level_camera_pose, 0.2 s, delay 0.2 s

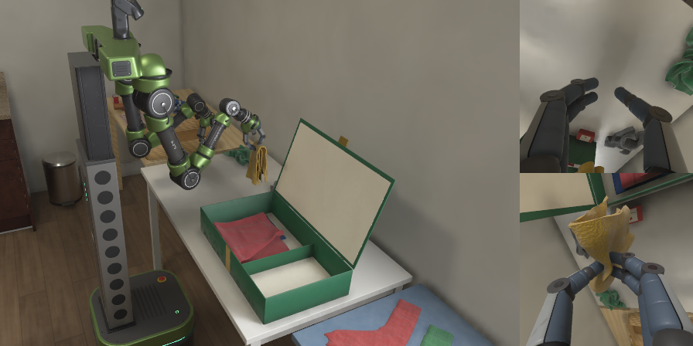R 22 864 1878, 24 96 12, -93 26 -27, 4, tips 0 -11 144, 12 10 146, -12 9 146. L -226 974 2157, 0 100 0, 68 0 73, 23, tips 0 20 146, 12 -19 147, -12 -19 147. Base. Camera 1185, 2 47 88, 100 -5 0
R505716720524596512407526473004t500500500i500500500m500500500 L443743789500600500568500573023t500500500i500500500m500500500 B500500500

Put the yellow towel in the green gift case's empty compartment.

R506716719524596512408526472000t500527483i500478489m500479489 L444743789500600500568500573022 B495385499
